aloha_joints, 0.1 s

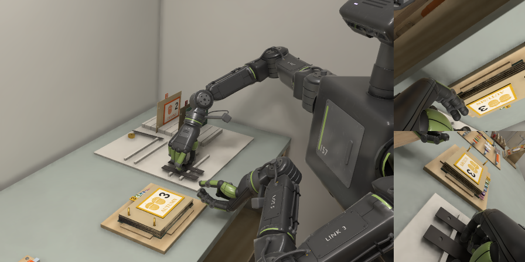R joints 84 91 -107 109 112 -40 -50, 367 -376 863, 0 0 -100, 63 78 0, 16, tips 17 25 106, 17 69 107, 6 44 74, -10 41 66, -22 39 59. L joints 53 7 -92 124 5 -85 -102, 359 -142 939, 82 -57 0, 7 10 99, 15, tips 15 -32 125, 24 -61 126, 7 -61 125, -10 -40 66, -22 -39 59. Torso joints 418. Base. Camera 567 738 1528, -18 -89 -42, -98 17 7
[0.931, 0.124, -1.614, 2.160, 0.084, -1.491, -1.783, 0.15, 0.015, -0.032, 0.125, 0.024, -0.061, 0.126, 0.007, -0.061, 0.125, -0.010, -0.040, 0.066, -0.022, -0.039, 0.059, 1.466, 1.596, -1.866, 1.906, 1.957, -0.695, -0.872, 0.17, 0.017, 0.025, 0.106, 0.017, 0.069, 0.107, 0.006, 0.044, 0.074, -0.010, 0.041, 0.066, -0.022, 0.039, 0.059, 0.418, 0.000, 0.000, 0.000]

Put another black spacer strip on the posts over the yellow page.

[0.930, 0.124, -1.615, 2.160, 0.080, -1.493, -1.782, 0.16, 0.015, -0.032, 0.125, 0.024, -0.061, 0.126, 0.007, -0.062, 0.125, -0.010, -0.040, 0.065, -0.021, -0.039, 0.059, 1.466, 1.594, -1.866, 1.904, 1.954, -0.695, -0.870, 0.18, 0.017, 0.024, 0.106, 0.016, 0.070, 0.108, 0.006, 0.044, 0.075, -0.010, 0.041, 0.066, -0.021, 0.039, 0.060, 0.418, 0.000, 0.000, 0.000]
